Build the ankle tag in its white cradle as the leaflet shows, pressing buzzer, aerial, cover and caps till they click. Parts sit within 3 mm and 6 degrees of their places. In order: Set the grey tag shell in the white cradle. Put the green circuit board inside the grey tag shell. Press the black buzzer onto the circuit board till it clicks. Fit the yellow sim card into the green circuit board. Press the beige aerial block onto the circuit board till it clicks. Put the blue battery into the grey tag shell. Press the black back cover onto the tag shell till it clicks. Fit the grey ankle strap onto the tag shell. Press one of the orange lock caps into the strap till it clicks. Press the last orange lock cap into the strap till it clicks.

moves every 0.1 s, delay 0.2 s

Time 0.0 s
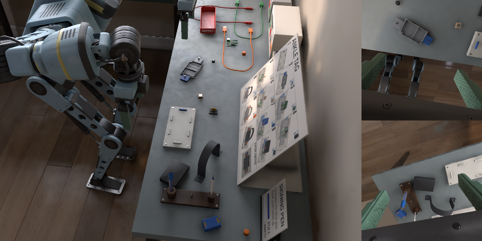C548 R475701443500600500519500598110e399658446 L512707546500600500480500402110e517664623

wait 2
R500501500
R499502500501500500500
R498503500502501499500
R497504500502501499500
R497506501503500499500
R497507501504500499500
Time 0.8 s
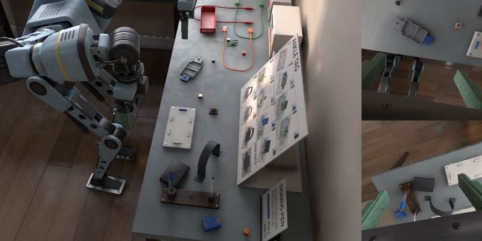C548 R474701443500600502520498598110e398659445 L512707546500600500480500402110e517664623

R497508502504501498500
R497510503504501498500e495516495
R498511505505500498500e496519494
R499512506506499498500e497520494
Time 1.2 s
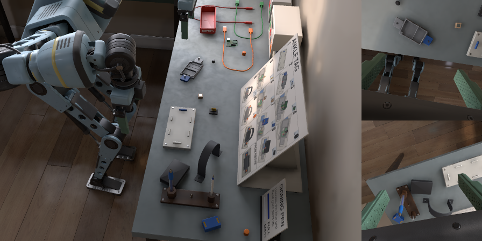C548 R473704443502600507521493598110e396663444 L512707546500600500480500402110e517664623

R500512508506499498500e499520494
R502512510506498498500e501520494
R504512512506497498500e503521494
R506512514506497498500e505522494
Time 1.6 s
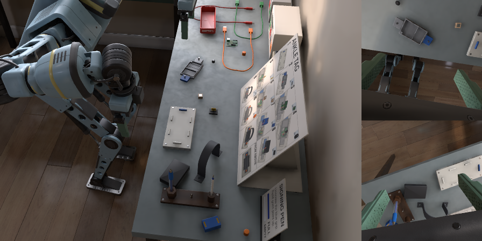C548 R473709446506599515520484597110e394672442 L512707546500600500480500402110e517664623

R508512517506496498500e507522494
R509511519506494498500e511521494
R510509521505493498500e514521494
R512507523504493498500e516517495
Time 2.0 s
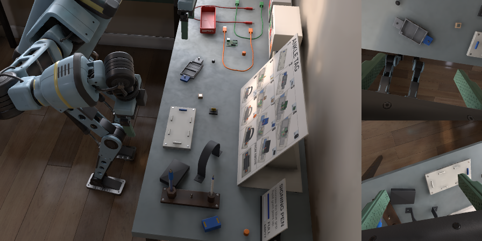C548 R475715453508597524514475596110e396682439 L512707546500600500480500402110e517664623

R513505524504493499500e518514496
R513504526503491499500e521514496
R512502526502491498500e522512497
R512500526501491498500e523507498 Le499499500
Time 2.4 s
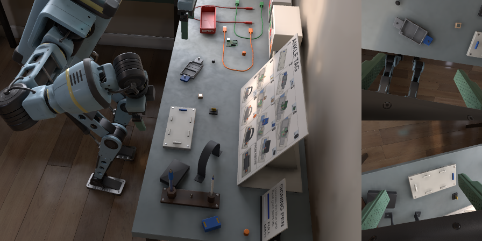C548 R480718463507595532503468595110e403689437 L512707546500600500480500402110e517664623

R512498527500490499500e525503498 Le499499500
R512496529499489498500e528500499
R511494530497488498500e530497500
R509494526496489499500e526492501 Le500499500
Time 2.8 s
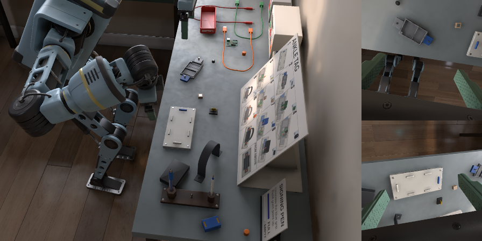C548 R485718473505594534490467594110e412693435 L512707546500600500480500402110e516663623

R507495522496491500500e523490502 Le500501499
R505493520495492499500e520488504
R504493519494492499500e520487504
R503494517493492499500e518485504
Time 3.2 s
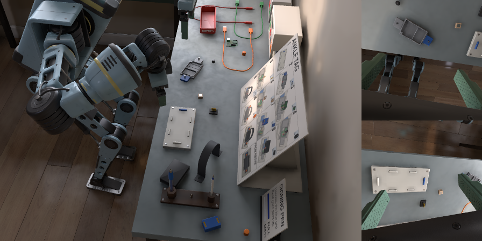C548 R489716485501596529474472592110e424690436 L512707546500600500480500402110e516663623

R502494514493493499500e517485505
R501494512494494499500e513484505
R501495510494495500500e511483505
R500495508493496499500e510483506
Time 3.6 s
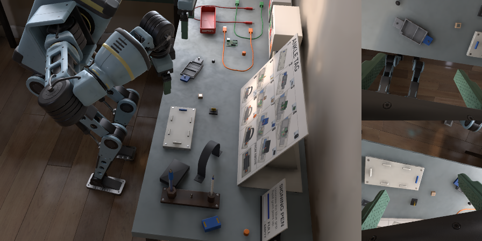C548 R491713492500598519463482591110e432684437 L512706546500600500480500402110e516663623

R499495507493497499500e508485505
R499495505494497500500e506486504
R500496503495497500500e506487505
R500497503496498500500e504489504
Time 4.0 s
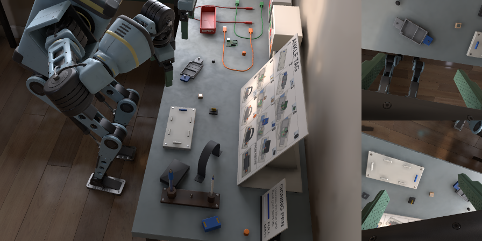C548 R491711496500600509457492590110e437677440 L512707546500600500480500402110e516663623

R499497502496499499500
R499498502497499499500
R500499501498499500500
R500499500e499495501
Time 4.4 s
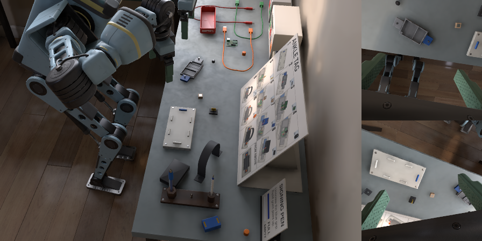C548 R491709497500600502454498589110e438672441 L512707546500600500480500402110e516663623

hold
hold
hold
hold
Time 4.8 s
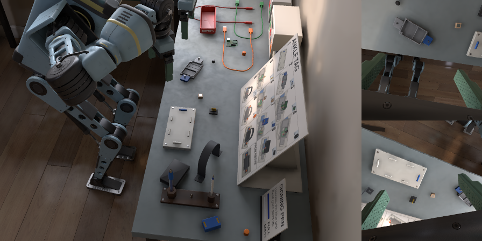C548 R490709497500600500453500588110e439670442 L512707546500600500480500402110e516663623

B500499500
B500496500
B501492500
B501487500
B501483500
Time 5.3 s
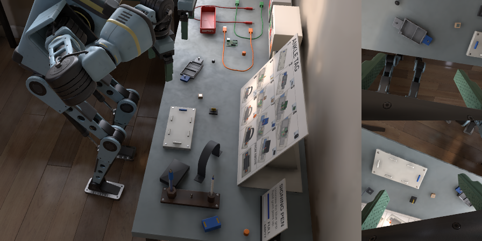C548 R490709497500600500453500588110e438670441 L512707545500600500480500402110e516663622

B501480500
B502477500
B502474500
B502471500
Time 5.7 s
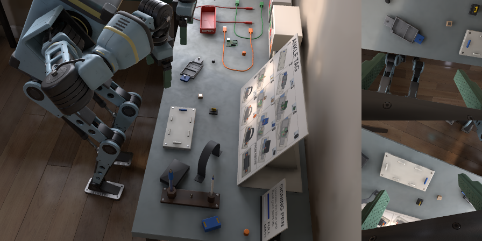C548 R489709489500600500453500588110e438670434 L511707537500600500480500402110e515663615

B502468500
B502466500
B503465500
B503463500
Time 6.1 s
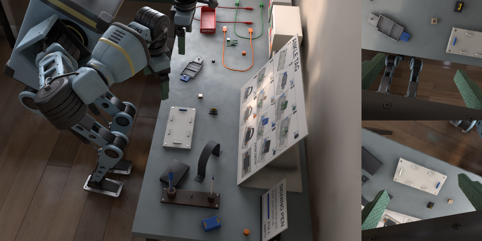C548 R488709476500600500453500588110e436670422 L509707524500600500480500402110e514663603

B503462500
B503463500
B502462500
B502463500
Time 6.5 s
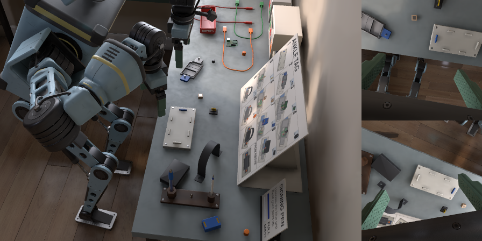C548 R486709459500600500453500588110e434670406 L507707508500600500480500402110e512663587

B503464500
B503466500
B502467500
B502469500
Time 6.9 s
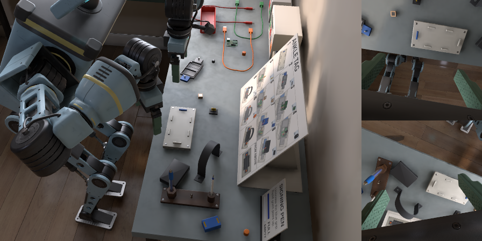C548 R483709443500600500453500588110e432670390 L505707492500600500480500402110e510663571

B502472500
B502475500
R501500501 B502479500
B501482500
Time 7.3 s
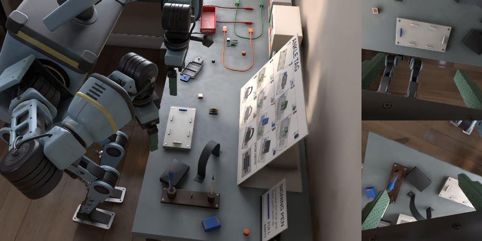C548 R482709431500600500453500588110e430670376 L503707480500600500480500402110e508663557

B501486500
B501490500
B500494500
hold
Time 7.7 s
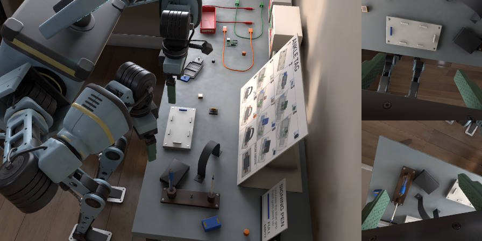C548 R481709423500600500453500588110e429670368 L502707472500600500480500402110e507663549

hold
hold
hold
hold
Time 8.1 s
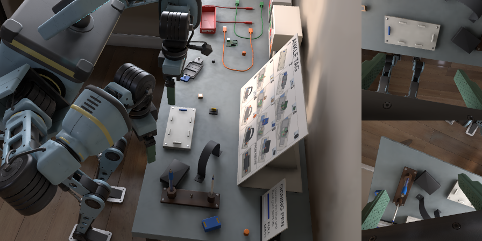C548 R481709422500600500453500588110e429670367 L502707471500600500480500402110e507663547

hold
hold
R509498494500498500460 L502503513500500500477
R520497487500495500460 L504508527500501500500
R531503480500486500460 L507514542500502500500
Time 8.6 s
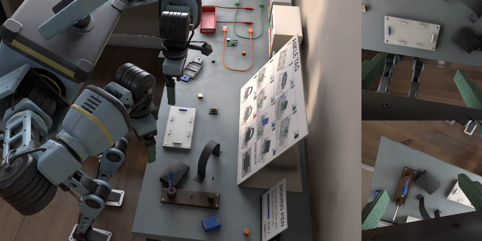C548 R481709422500600500453500588110e429670367 L502707471500600500480500402110e507663547

R539512474500475500466 L509519552500504500500
R542521472500467500500e515509503 L509523556500506500500e506515557
R542528472500462499500e515510503 L509525556500506500500e501516557
R540534473500458498500e516513504 L508526557501507500500e498519557
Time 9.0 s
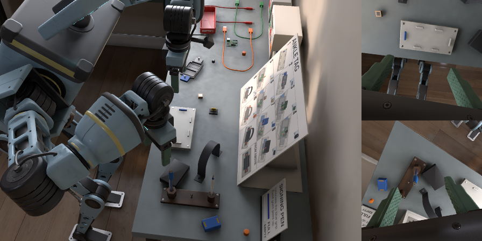C548 R493710414499600500435499576063e433673367 L505712488500600500477500403087e511668565

R538537474499457499500e518515504 L508527556501507500500e492520557
R536539476499459499500e519515506 L508528554500507500500e488520554
R534542477500461499500e519516506 L508529554500507500500e483522552
R531544479500465499500e518517507 L509530555501507500500e479521552
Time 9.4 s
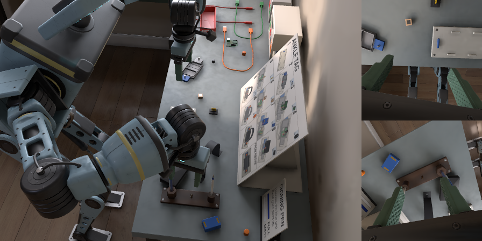C548 R511724402499600500403499525058e441678369 L509724512500600500467500406087e510676590

R527543482499472499500e518516507 L508531554501506500500
R519535488499483499500 L508532551500505500500
R511526493 L507532548500505500500
R505514497 L505527538
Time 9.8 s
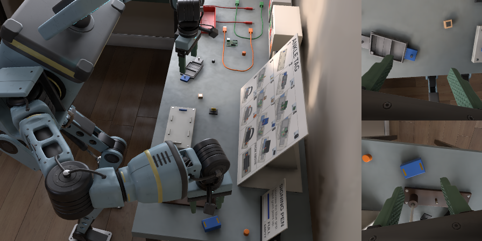C548 R524743393499600500403499475058e449685372 L513737536500600500457500410087e501685613

R501505498500500499500 L503521525
L502511511
hold
L501500500
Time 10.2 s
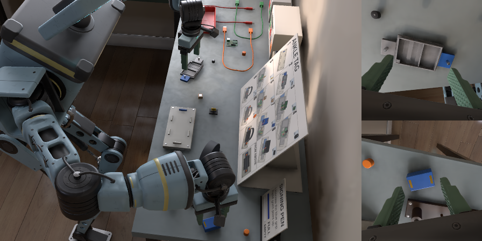C548 R527750391500600500405500469058e451688373 L515749553500600499453499412087e490692627

hold
hold
hold
L501507499
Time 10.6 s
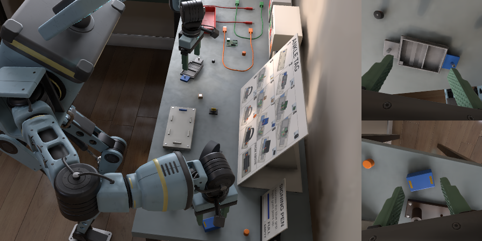C548 R527750391500600500405500469058e451688373 L516750554500600500453500412087e490693627

L503515499501500501500
L502518499
L501516500
L500511500e500502500
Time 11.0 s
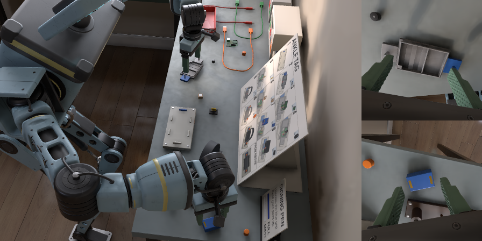C548 R527750391500600500405500469058e451688373 L516754553499600500453500412087e491694626

L500506500e500499500
hold
L500501500
L500500500500500500478
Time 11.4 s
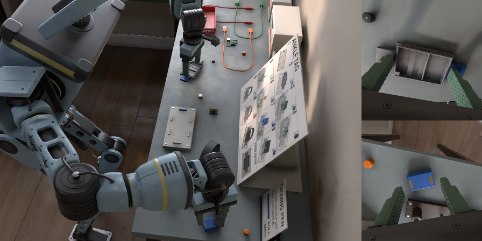C548 R527750391500600500405500469058e451688373 L516758553499600501453500412087e491695626

hold
hold
hold
hold
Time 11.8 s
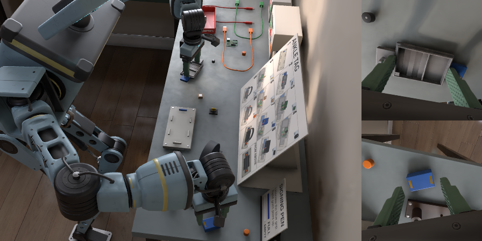C548 R527750391500600500405500469058e451688373 L516758553499600501453500412080e491695626

hold
L500493500
L500486498500501500500
L498482488500506500500
L496483475500514500500
L495486464500528500500
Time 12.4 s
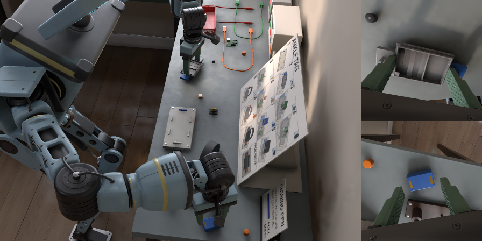C548 R527750391500600500405500469058e451688373 L516755553499600500453500412080e491694626

L494490457500542500500e527492465
L494493457500549500500e525491464
L494494459500551500500
L494496462500551500500
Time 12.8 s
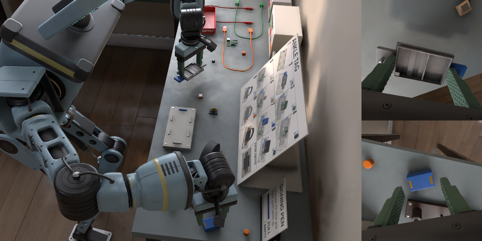C548 R527750391500600500405500469058e451688373 L514749539499600501422500438080e500691615

L495497464500551500500
L496497464500551500500e514497467
L495498464500551500500
L495499463500551500500
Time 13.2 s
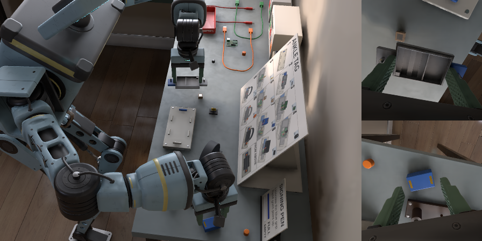C548 R527750391500600500405500469058e451688373 L511747522500600501401500510080e509690599

L495500463500551500500
L494501461500551499500e508501462
L494502459499551499500e505499459
L494503456500549500500e503501456
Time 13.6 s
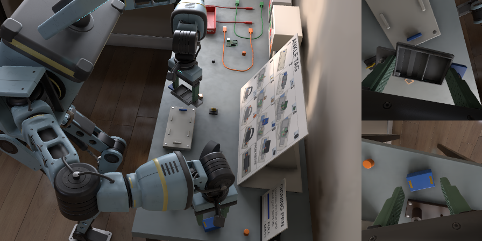C548 R527750391500600500405500469058e451688373 L509747506500600501436499577080e514691583

L494505456499543500500e501504457
L494512464500527500500e500509465
L497511474499511500500e498506473
L498507486e499504488
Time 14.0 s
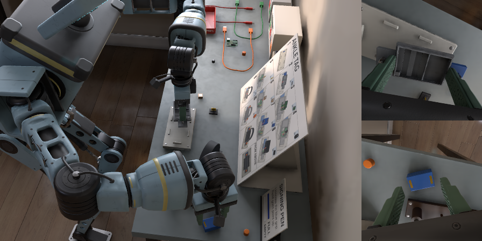C548 R526750391500600500405500469058e451688373 L506748487501600500503500600080e515691564

hold
hold
hold
R500500500
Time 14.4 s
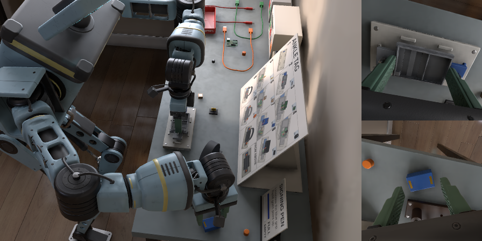C548 R526750391500600500405500469058e451688373 L505752480500600499513501599080e515693557

hold
hold
L500505500501500500500
L500509499
L500510499
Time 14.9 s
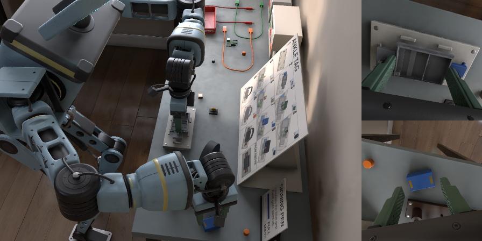C548 R527750391500600500405500469058e451688373 L505752480501600499513501599080e515693557

L500509500
L500506500
hold
hold
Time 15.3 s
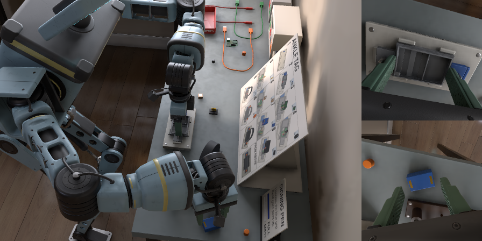C548 R527750391500600500405500469058e451688373 L505755479501600500513500599080e515695556

L500501500
L500500500500500500510
L500500500500500500506
hold
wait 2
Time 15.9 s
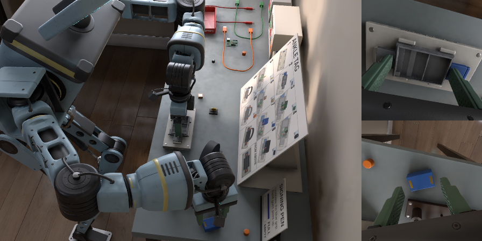C548 R527750391500600500405500469058e451688373 L505755479501600500513500599086e515695557

hold
L500493500
L501485502
L506483514500498500500
L512485529500493500500
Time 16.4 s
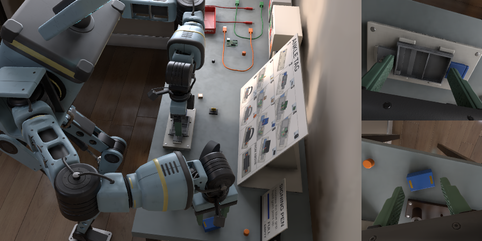C548 R527750391500600500405500469058e451688373 L505753479501600500513500599086e515695556

L517489544500481500500e500490543
L521491553500468500460
L523493556500459500460
L522496556500455501460
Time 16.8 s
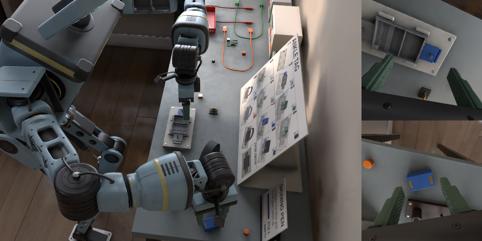C548 R527750391500600500405500469058e451688373 L511747494501600500492500600086e515691568

L522496555500452501460e487498550
L521497554500450500468e484495547
L521497553500449500500
L521498551500449500500
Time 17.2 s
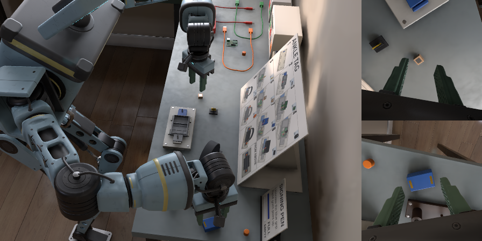C548 R527750391500600500405500469058e451688373 L521745518500600500430500571034e511690593

L520500550501449501500
L520499550501449501500e479498533
L521499551500448500500
L521500551500449499500
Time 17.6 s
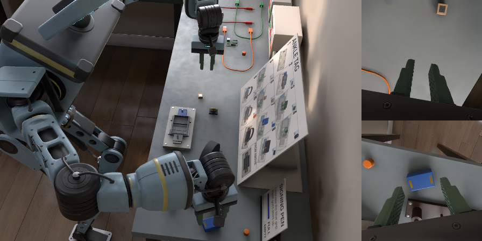C548 R527750391500600500405500469058e451688373 L530745541499600500400499502024e503690611

L521502553500450500500
L522502555500449500500
L522503555500452500500e481500519
L523503556500456500500e484499515
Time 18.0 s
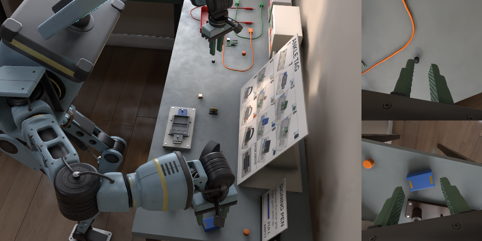C548 R527750391500600500405500469058e451688373 L540745564500600500428500431024e493691623

L522505555500465500500e488501511
L521507553501473500500
L517509542501485500500
L511510528
